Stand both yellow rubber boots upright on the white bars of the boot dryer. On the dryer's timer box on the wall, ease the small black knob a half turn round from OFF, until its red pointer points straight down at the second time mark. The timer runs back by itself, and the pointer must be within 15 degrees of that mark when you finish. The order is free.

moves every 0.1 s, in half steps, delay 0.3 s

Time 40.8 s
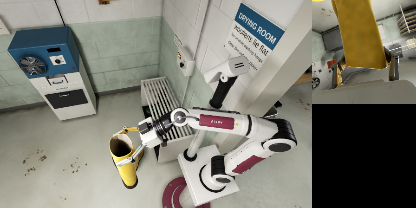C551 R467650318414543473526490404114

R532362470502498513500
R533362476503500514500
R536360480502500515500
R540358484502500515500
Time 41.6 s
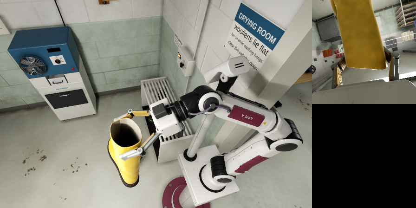C551 R478606310410533473527495404114

R553368532499510521500
R557378553499514521500
R559386568498518522500
R559396585498522522500
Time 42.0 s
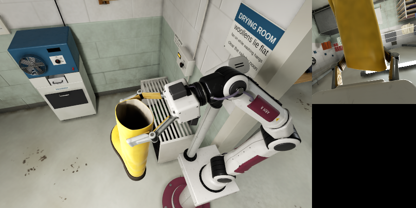C551 R486583311406524475524496403114

R558404593498526522500
R553412602498528522500
R551418605498530520500
R545424607499530518500
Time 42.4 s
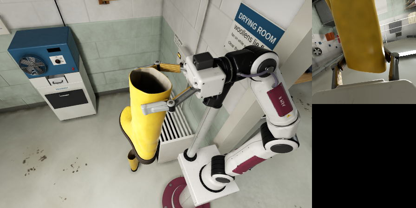C551 R496564323402513485515496401114

R544430606497530517500
R544438606497530517500
R544444606498528515500
R545450607500528516500
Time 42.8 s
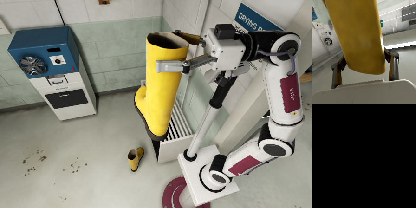C551 R505550341400502501499494400114

R550458607501528514500
R554462608501528514500
R559468611499530513500
R563474615500530512500
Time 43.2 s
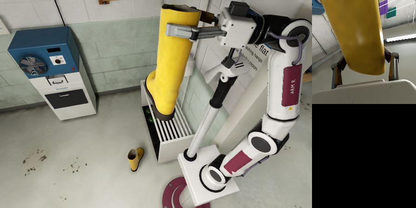C551 R512541359402494517483491402114

R568482620501530510500
R568492627503528507500
R565506628505526503500
R560522629504524500500
